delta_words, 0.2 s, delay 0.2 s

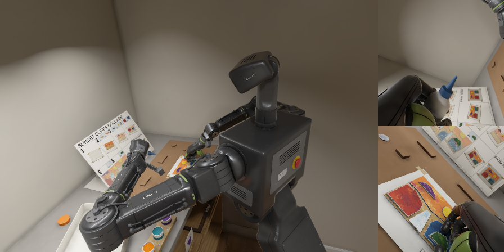R -35 764 1082, 0 100 0, -99 0 11, 11, tips 17 28 106, 18 65 107, 6 43 70, -10 41 61, -21 39 56. L -276 555 888, -43 66 62, -30 54 -79, 5, tips 15 -33 124, 21 -55 125, 4 -52 124, -12 -51 121, -27 -60 109. Base. Camera 769, -4 44 90, 100 9 0

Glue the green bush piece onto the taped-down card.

R left 3 up 24 open 3t500498501i500502501m500500504r499500505l500500503 L right 0 close 5t500493498i500505499m500500500r500500500l500502500 B500500500
